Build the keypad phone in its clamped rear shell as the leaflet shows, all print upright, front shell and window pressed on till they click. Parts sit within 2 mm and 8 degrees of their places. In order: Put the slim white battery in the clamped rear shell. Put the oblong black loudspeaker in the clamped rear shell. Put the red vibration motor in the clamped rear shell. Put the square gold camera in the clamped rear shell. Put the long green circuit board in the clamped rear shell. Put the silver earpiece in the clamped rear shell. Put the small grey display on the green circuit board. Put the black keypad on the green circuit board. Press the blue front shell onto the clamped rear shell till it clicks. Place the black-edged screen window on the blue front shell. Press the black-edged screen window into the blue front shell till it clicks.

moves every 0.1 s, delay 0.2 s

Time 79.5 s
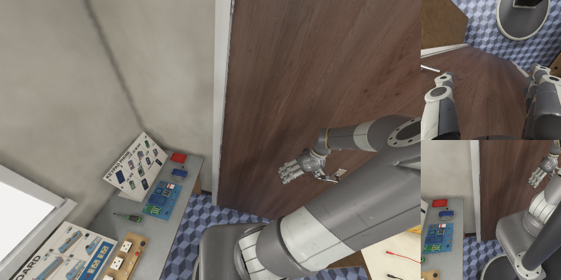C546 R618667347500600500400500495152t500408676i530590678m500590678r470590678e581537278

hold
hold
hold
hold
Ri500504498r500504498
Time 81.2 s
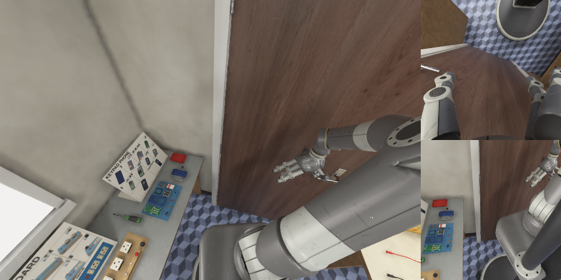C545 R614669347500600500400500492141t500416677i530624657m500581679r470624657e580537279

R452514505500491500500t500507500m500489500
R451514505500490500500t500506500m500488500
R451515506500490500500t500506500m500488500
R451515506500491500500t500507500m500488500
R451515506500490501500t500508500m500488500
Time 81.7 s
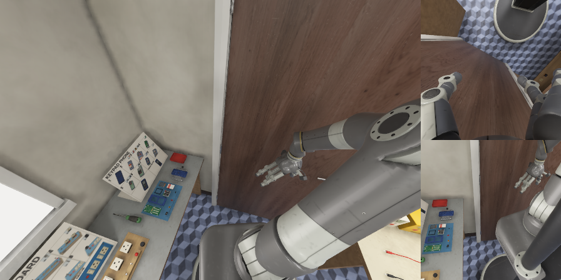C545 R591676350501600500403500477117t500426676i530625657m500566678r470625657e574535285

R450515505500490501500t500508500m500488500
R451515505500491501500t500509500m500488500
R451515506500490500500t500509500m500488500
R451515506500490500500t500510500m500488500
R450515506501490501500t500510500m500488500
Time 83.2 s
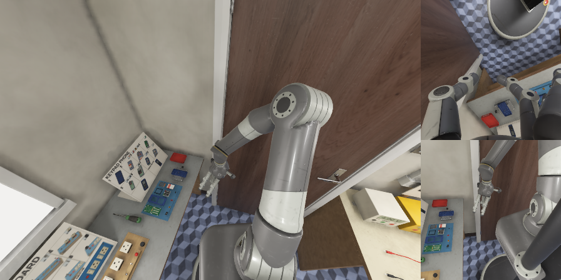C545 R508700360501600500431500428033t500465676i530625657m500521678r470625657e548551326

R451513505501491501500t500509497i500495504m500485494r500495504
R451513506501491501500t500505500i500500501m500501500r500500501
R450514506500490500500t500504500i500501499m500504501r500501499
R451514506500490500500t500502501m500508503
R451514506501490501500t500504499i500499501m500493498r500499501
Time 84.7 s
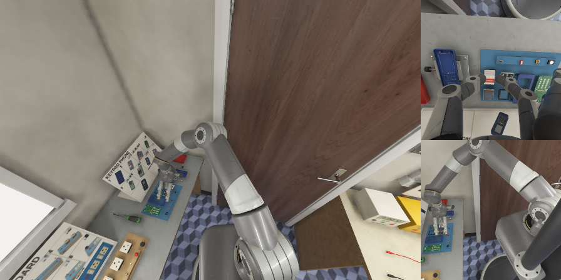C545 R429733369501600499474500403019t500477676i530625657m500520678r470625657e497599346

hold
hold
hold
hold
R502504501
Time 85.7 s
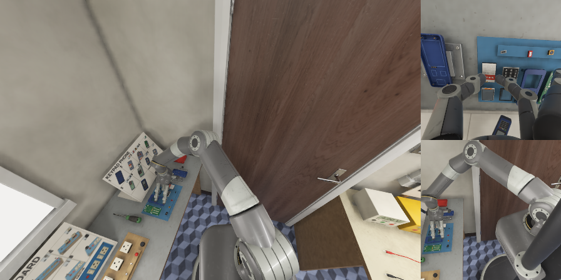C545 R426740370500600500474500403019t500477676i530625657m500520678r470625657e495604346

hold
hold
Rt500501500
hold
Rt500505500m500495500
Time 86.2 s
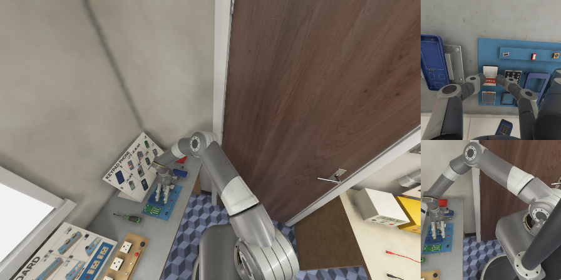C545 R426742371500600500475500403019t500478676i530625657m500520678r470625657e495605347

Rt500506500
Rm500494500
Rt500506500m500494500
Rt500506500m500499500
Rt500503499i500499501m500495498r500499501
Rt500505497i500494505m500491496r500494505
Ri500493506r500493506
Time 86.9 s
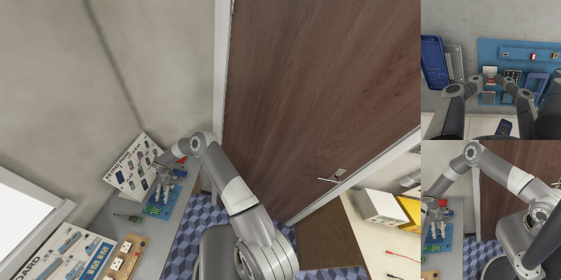C545 R426741371500600500475500403010t500483677i530625657m500517679r470625657e495605347

Ri500493506r500493506
Ri500492506r500492506
R500499500i500492506r500492506
R500498500i500492506r500492506
R500495500i500492505r500492505
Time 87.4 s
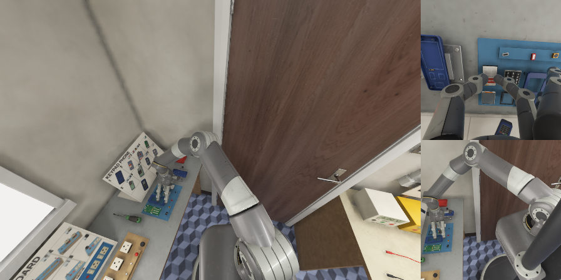C545 R426741371500600500475500403010t500482676i530613666m500516679r470613666e495605347

R500493500
R500492500
R500493500i500496502r500496502
Ri500495503r500495503
hold
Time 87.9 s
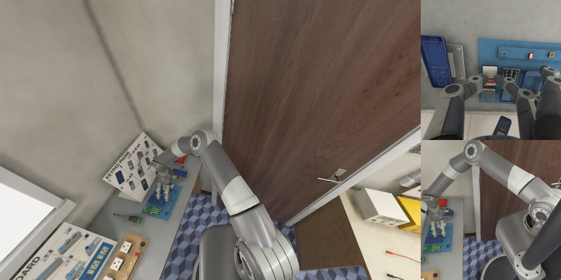C545 R426738371500600500475500403010t500482676i530605671m500516679r470605671e495602346

hold
R505495507
R511490516
R518490527
R523492535499501500500
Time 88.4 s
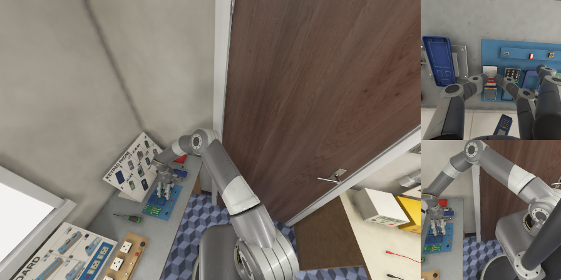C545 R429736374500600500475500403010t500482676i530601674m500516679r470601674e498601347

R526497539
R526502538
R520505529
R513505520
R507504510
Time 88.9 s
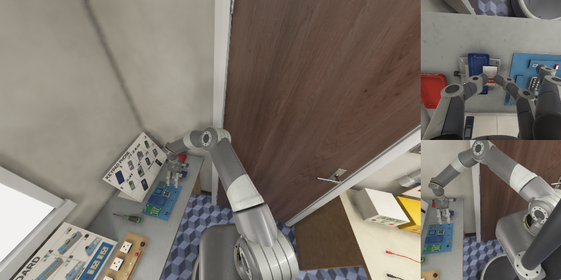C545 R441735393500600499474499403010t500482676i530601674m500516679r470601674e507605352

hold
hold
hold
hold
hold
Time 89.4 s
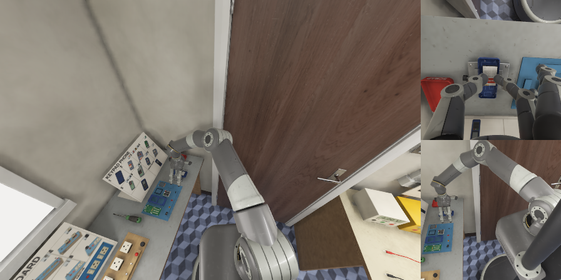C545 R443736396500600499474500403010t500482676i530601674m500516679r470601674e508606352

hold
R500502500
R501504500
R502505501
R502504501
R501504500
R501503500
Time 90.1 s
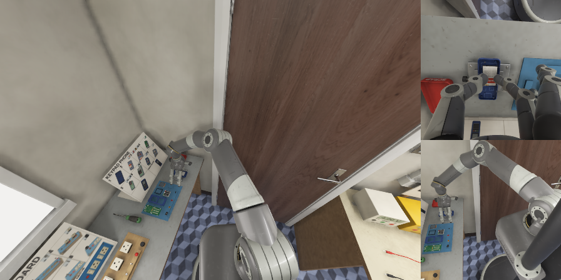C545 R444738396500600499474500403010t500482676i530601674m500516679r470601674e508608352

hold
R501501500
hold
hold
hold
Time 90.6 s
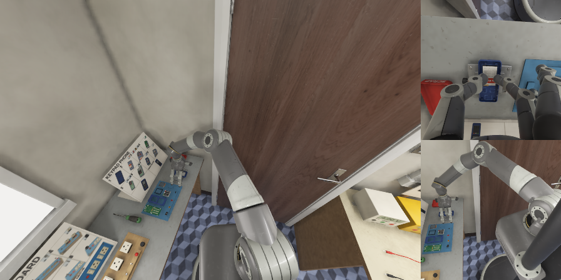C545 R444739396500600500474500403010t500482676i530601674m500516679r470601674e508608353

Rt500504498i500506496m500494497r500506496
Rt500500499i500515491m500499498r500515491
Rt500498500i500516489m500502500r500516489
Rt500498500i500516489r500516489
Rt500498500i500507494m500503500r500507494
Ri500507494m500502500r500507494
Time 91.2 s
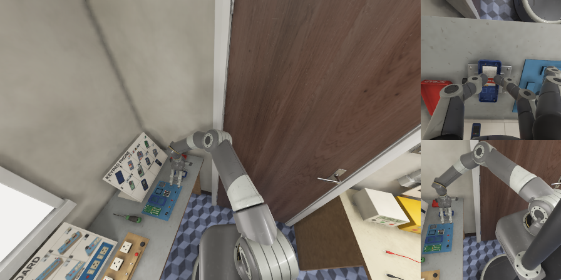C545 R444739396500600499474500403012t500481676i530615665m500517678r470615665e508608353

Rm500501500
hold
Ri500505496r500505496
Ri500505496r500505496
R500499500i500505496r500505496
R500496500i500503497r500503497
R500493499
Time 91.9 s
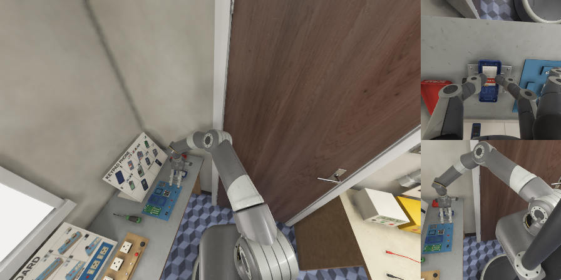C545 R444739396500600500474500403015t500480676i530622659m500518678r470622659e508608353

R499492491500500501500
R497492481501500502500
R494492469501501503500e507479497
R493493459501501505500
R492496454501500505500
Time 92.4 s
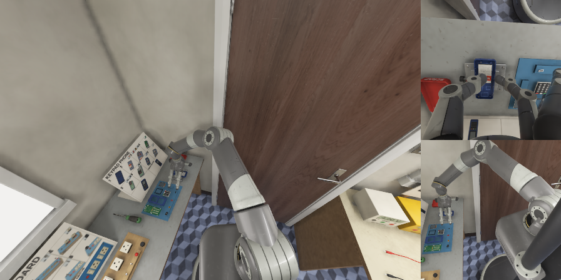C545 R443735390498600501474500403015t500480676i530624657m500518678r470624657e510601352

R492498451501500505500
R491500451501501505500
R491500451501501505500
R491500451501501505500
R491499452501501505500
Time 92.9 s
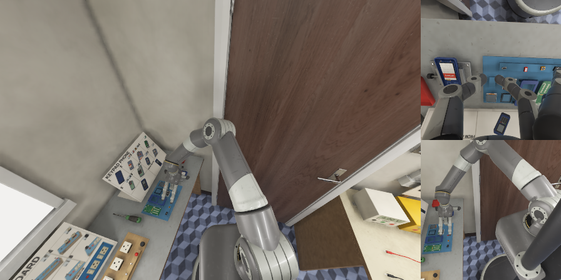C545 R437733361487599504472500404015t500480676i530625657m500518678r470624657e505587345

R493500459501500504500e474482478
R494500466501500503500
R495501470501501503500
R496502475500501503500e469488471
R497503480500500502500e483496485
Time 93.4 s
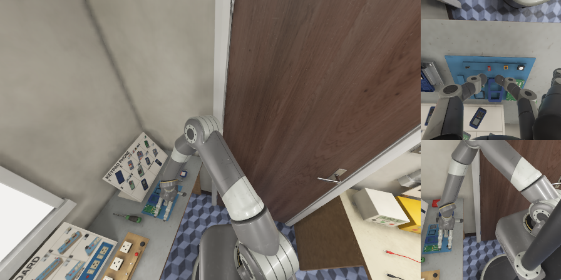C545 R433733341480598507471501404015t500480676i530625657m500518678r470624657e487576330

R499504485e497502499
R499505485500501501500e507508511
R497504484500501502500e513511517
R496504484501500502500e513513518
R497508485
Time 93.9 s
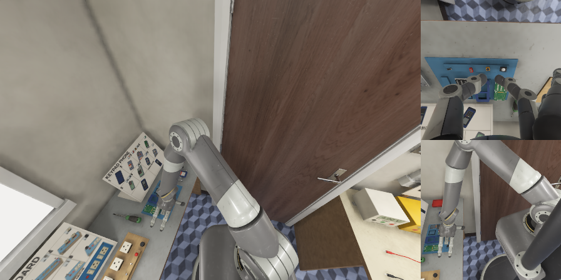C545 R431735331477597507471500404015t500480676i530625657m500518678r470624657e486578331

R497510486500500501500
R498507491
hold
hold
hold
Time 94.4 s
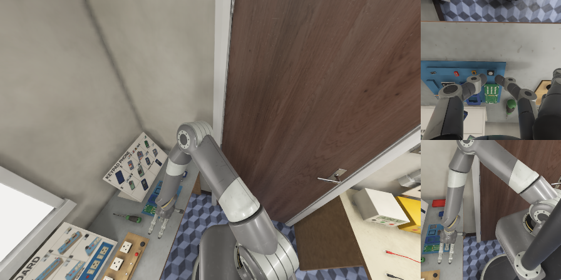C545 R430739324475597508470500404016t500480676i530625657m500518678r470624657e488584335

hold
R500502500t500504500m500496500
R500504500t500506498i500498502m500490497r500498502
R500505500t500503500i500501500m500497500r500501500
R500505500t500507498i500498502m500489496r500498502
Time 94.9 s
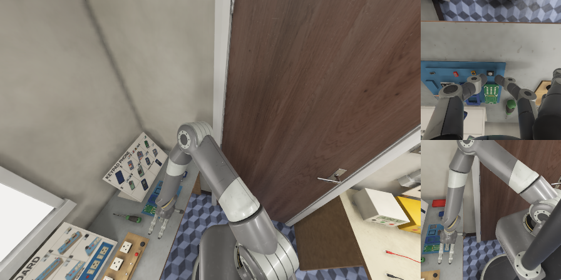C545 R430740324475597508471500404007t500483675i530624657m500513677r470624657e488585336

R500504500t500514494i500495504m500479490r500495504
R500502500t500502499i500499500m500497499r500499500
R500501500t500497502i500504497m500507503r500504496
Ri500505496r500505496
Ri500505496m500508503
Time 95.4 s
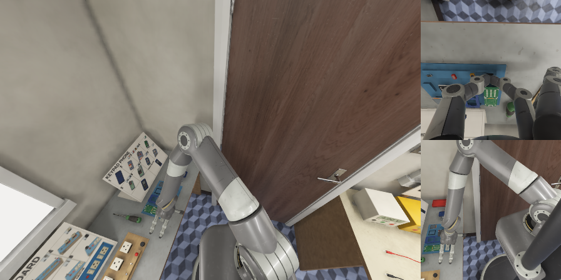C545 R430742324475597508471500404000t500486674i530619662m500507675r470618663e487587336

Ri500502498m500508504r500505496
Rt500504500m500502503
Rt500505500m500498501
Rt500505500m500494500
Rt500505500m500494499
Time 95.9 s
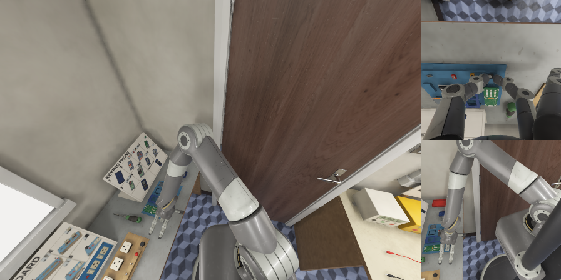C545 R430742324475597508471500404003t500486676i530622660m500513679r470623659e487587336

Rt500505498i500502498m500492497r500501499
Rt500510496i500499501m500484493r500497502
Rt500515493i500495504m500477488r500493506
Ri500492506r500491507
Ri500491507r500493505
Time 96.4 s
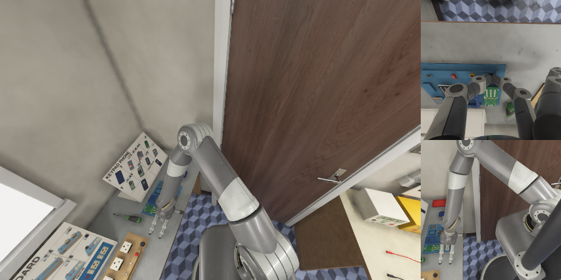C545 R430742324475597508471500404000t500490675i530620662m500509678r470618663e487587336

Rt500509496i500492506m500484493r500494504
Rt500506498i500492505m500489496r500493505
Rt500507497i500496503m500487494r500493505
Rt500509496m500485493
Rt500510495i500497502m500483492r500500499
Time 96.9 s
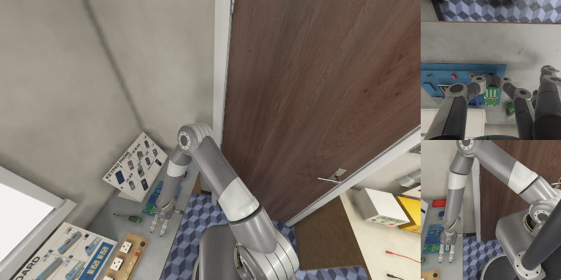C545 R430742324475597508471500404000t500490676i530607671m500509678r470608670e487587336

Rt500511495i500499500m500481491
Rt500514494m500477489r500503498
R500499500
R500498500
R500495500t500509495m500484492r500503498
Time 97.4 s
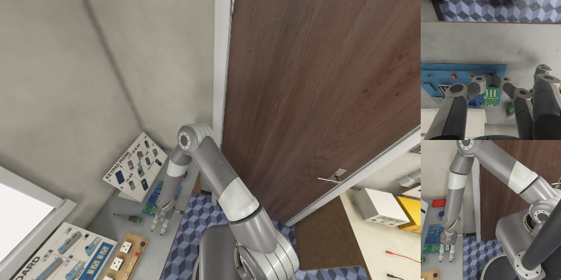C545 R430742324475597508471500404000t500490676i530602674m500509678r470604673e488586336

R500493500t500506497m500490495
R500493500
R500494499
R500496499r500503498
hold
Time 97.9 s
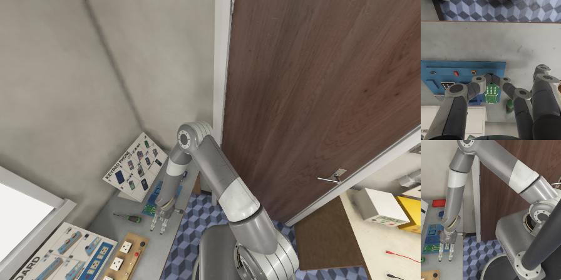C545 R430739324475597508470500404000t500490676i530602674m500508678r470605672e488583335

hold
hold
R500495509
R500492518
R500492523
R500495525
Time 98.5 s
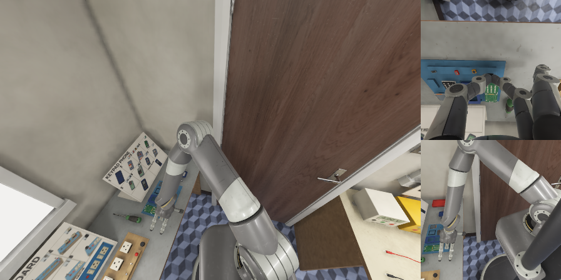C545 R430737327475597508471500404000t500490676i530602674m500509678r470605672e488580334

R499496527
R498496528500499500500e493494491
R498497529e510503509
R499499529
R501500532t500507497m500488495
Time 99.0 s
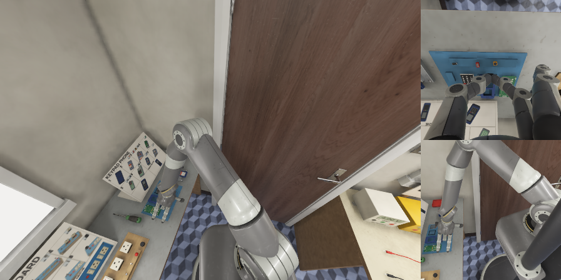C545 R429734342475597508472500404000t500490676i530601674m500508678r470605672e488578332

R499500538500499500500t500506497m500489495
R498500546500498500500
R499500550t500508497m500487495
R499500551500499501500t500509496m500485493
R498500550t500511495m500483492
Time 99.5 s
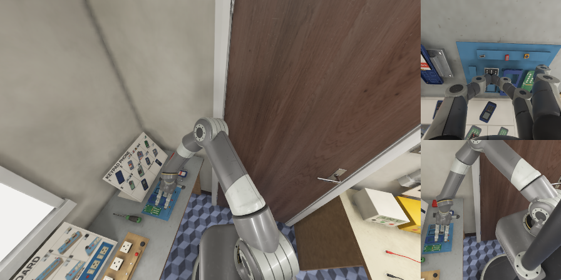C545 R429734363476597507473500404000t500490676i530601674m500508678r470605672e506590347

R499500550500499500500t500512495m500481491
R499501549501498500500t500513494m500479489
R499503546t500514494m500478489
R499505536
R499505525t500512495m500481491
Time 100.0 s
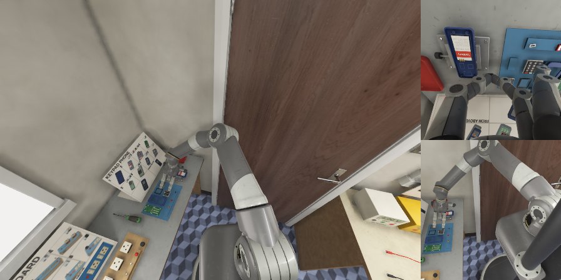C545 R428735391476597506475500403000t500490676i530601674m500508678r470605672e514606354

R499503512t500513494m500479489
R500501503t500509496m500485493
Rt500508496i500506496m500487494
Rt500506497m500490495
hold
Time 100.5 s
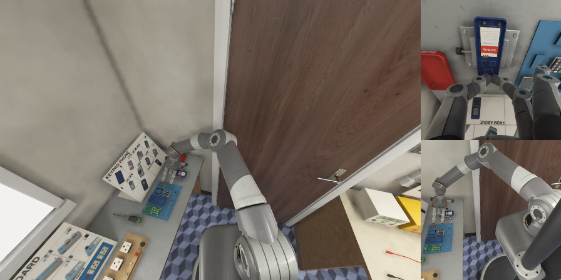C545 R428736400475597506475500403000t500490676i530601674m500508678r470605672e514611355

hold
hold
R500502500
R501504501
R501504501
R502503501
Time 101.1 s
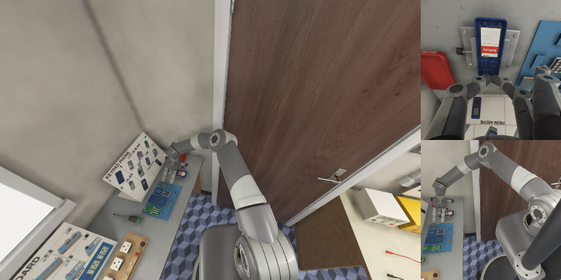C545 R428737400475597507475500403000t500490676i530602674m500508678r470605672e514612355

R502503501
R501503501
R500501500499501500500
R500500499
R501500499500500500500
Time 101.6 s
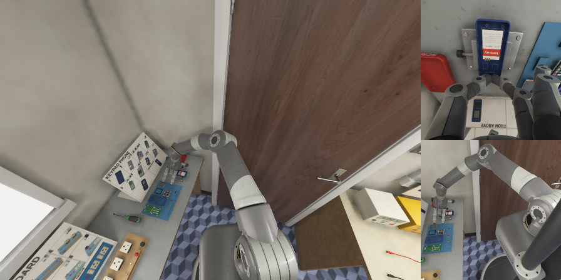C545 R428739401475597506474500403000t500490676i530602674m500508678r470605672e514613355

hold
R500500500m500490496r500504497
Rt500504498m500493497r500505496
Rt500499500i500512492m500500499r500514490
Rt500495500i500518487m500504500
Ri500518487m500505500r500520484
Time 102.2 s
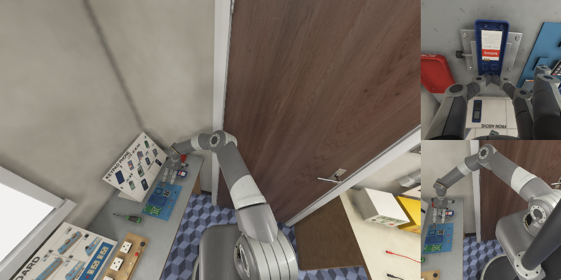C545 R429739400475597506474500403000t500489676i530602674m500508678r470605672e514613355

R500500500r500511490
Rm500504501r500505496
Ri500505496r500505496
Ri500505496m500504501r500503497
Rt500499501r500504496
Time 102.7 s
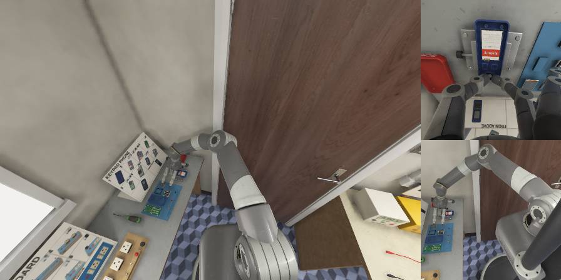C545 R428739401475597506474500403003t500485675i530621661m500511677r470621660e514613355

hold
Rt500498501m500504502
Rm500505502
R500500500
R500494500
R500488500m500505502
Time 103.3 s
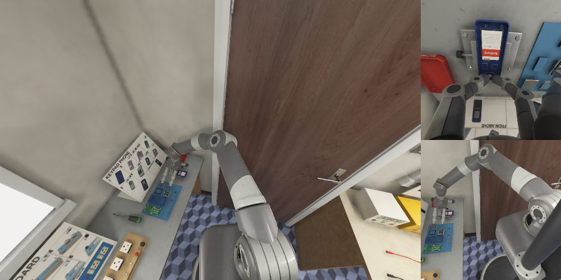C545 R428738401475597506474500403004t500485676i530625657m500512677r470625657e514613355

R500485500m500501500
R500486501t500501500m500498500
R500492500m500497499
hold
hold
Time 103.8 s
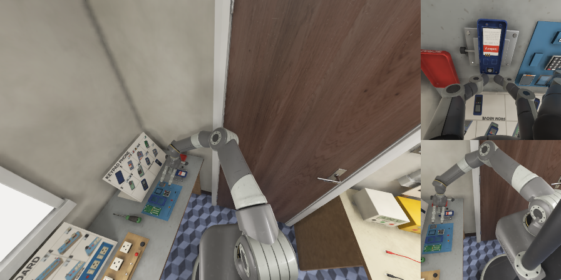C545 R429732401475597507474500403008t500484676i530625657m500515679r470625656e515608355

hold
Rt500496501m500503501
Rt500477507m500522506
Rt500449507m500549506
Rt500435502m500566500
Rt500443495m500558494
hold
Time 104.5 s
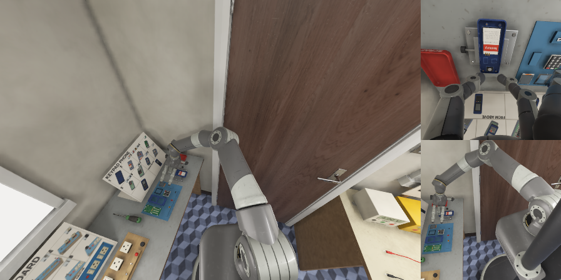C545 R429732400475597506474500403085t500447684i530625657m500555685r470625656e515608355

Rt500479493
Rt500488495
Rt500493497
R500500498500502500500t500505499m500492500
R501500493499505500500t500511500m500488500
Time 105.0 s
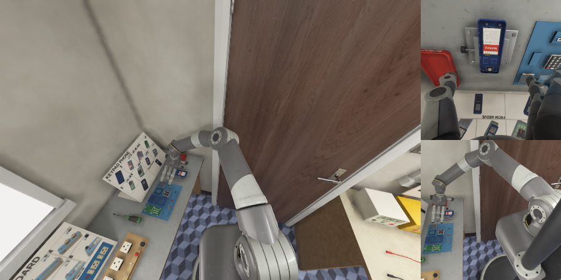C545 R429732400475597506474500403152t500409676i530625657m500590678r470625656e515608355

R502500488498509499500t500512500m500489500
R503501483497514499500t500510499m500490499e495489497
R503502479497517498500t500508500m500489500e492488496
R503502478497517498500t500507500m500489500e490485494
R503502478497517499500t500506500m500488500
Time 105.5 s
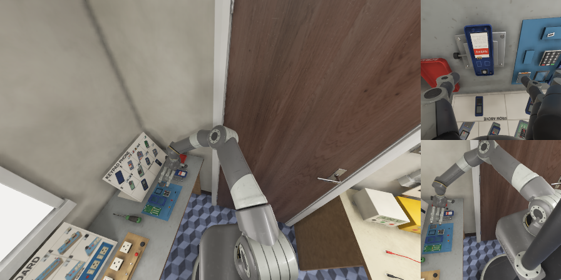C545 R430733394478597507457497410130t500422676i530625657m500575678r470625656e513603353

R503502478497517499500t500507500m500489500
R502502478497517498500t500507500m500489500
R502502478496517498500t500508500m500488500
R502502478496517498500t500508500m500488500
R502502478497517498500t500509500m500488498
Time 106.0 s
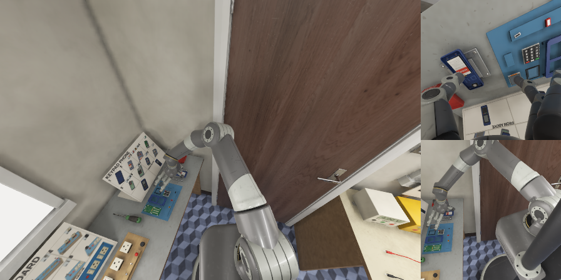C545 R431734382483598508430494429105t500431676i530625657m500559678r470625656e506595349

R501501478497517498500t500509500m500488492
R501502478496518499500t500509499m500488486
R501502478496518499500t500509499m500488484
R502502479497517498500t500509500m500489489
R500502478497517498500t500510497m500490495
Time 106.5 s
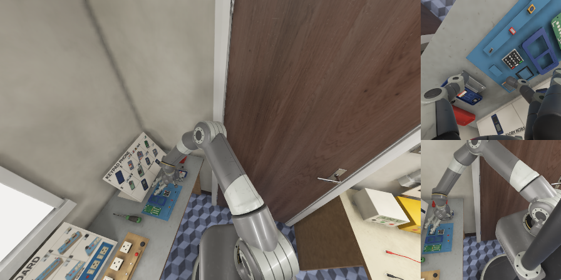C545 R432735370488599507409492459073t500442676i530625657m500539668r470625656e498589343

R500503478497517498500t500512491m500490499
R501505479496517498500t500512487m500489500
R501506479496517499500t500512484m500494499
R501507479497517499500t500511489m500495500
R501508481497516498500t500509494
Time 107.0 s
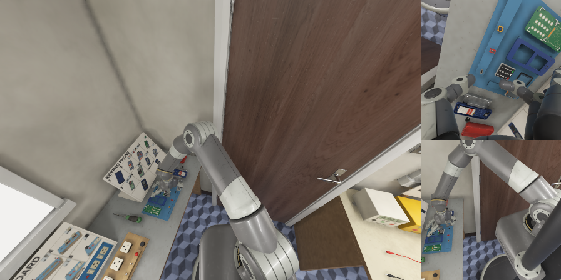C545 R432737357493600503401493492041t500459667i530625657m500523661r470625656e490587338

R501510482497513499500t500507498m500498500
R502512483498507500500t500505500
R502509487t500505501e494504498
R501504494500500499500t500506501e498503500
hold
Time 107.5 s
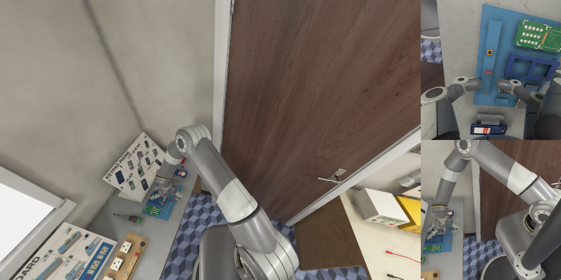C545 R433743347495600500401495515025t500471658i530625657m500520660r470625656e484588335

R500500501500500500500t500501500
Rt500502499i500498502m500495498r500498502
Rt500503500i500500499m500500499r500500501
Rt500503499i500499501m500496498r500498502
Rt500502500i500500499m500502501r500500499
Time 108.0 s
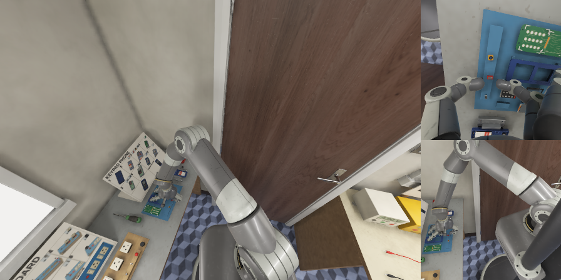C545 R433743347495600500401495515019t500476658i530624657m500518659r470624657e484589335

Ri500504497m500502501
R500501499i500504497r500504497
R500504499r500503497
R500506500i500501499r500505496
R500506500r500502498
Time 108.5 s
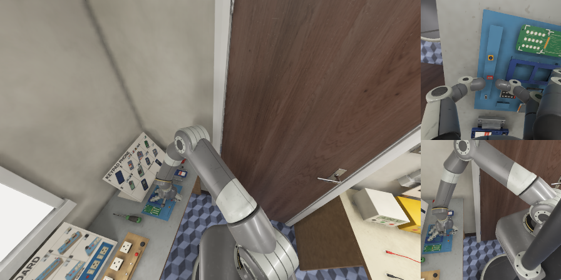C545 R433744346495600500401495515019t500477658i530625657m500519660r470622659e484589335

R500504500r500501499
hold
Ri500502498
hold
hold
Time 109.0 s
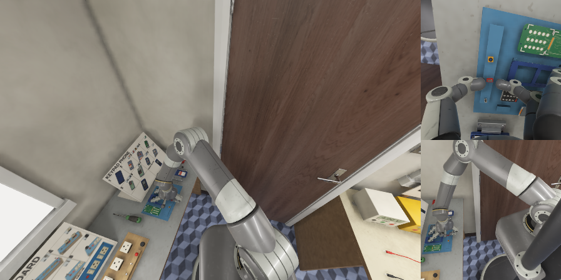C545 R433746346495600500401495515019t500478658i530623659m500520660r470624657e483591335

Rt500505500i500502498m500495500
hold
Rt500505500
Rt500504500m500495500
Rt500503500m500495500
Rt500503500m500495500
Rt500504500m500495500
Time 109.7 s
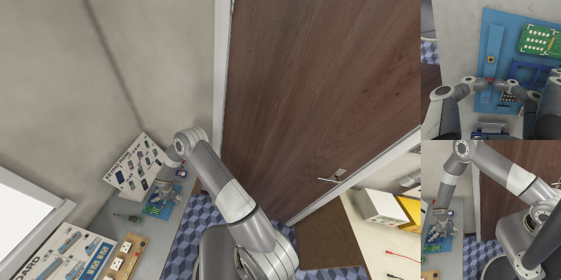C545 R433746346495600500401495515006t500483658i530622659m500513660r470624657e483591335

Rt500504500m500495500
Rt500504500
Rt500505500
Rt500500499i500502498
Rt500500499i500501499m500498499r500497502
